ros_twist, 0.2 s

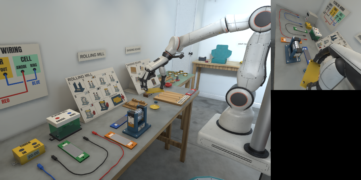R 503 138 207, 2 0 -100, 60 80 1, 85, tips 19 13 177, 34 117 178, 9 121 178, -14 61 79, -31 60 73. Base. Camera -59 928 527, 63 -70 -33, -74 -67 0

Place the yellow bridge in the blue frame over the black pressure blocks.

twist: {linear: {x: -0.027, y: 0.149, z: 0.018}, angular: {x: 0.02, y: 0.03, z: 0.62}}
gripper: {position: 0.070}
thumb: {thumb_x: 0.000, thumb_y: 0.000, thumb_z: 0.000}
index: {index_x: 0.000, index_y: 0.000, index_z: 0.000}
middle: {middle_x: 0.000, middle_y: 0.000, middle_z: 0.000}
ring: {ring_x: 0.000, ring_y: 0.000, ring_z: 0.000}
little: {little_x: 0.000, little_y: 0.000, little_z: 0.000}
cmd_vel: {linear: {x: 0.000, y: 0.000}, angular: {z: 0.00}}
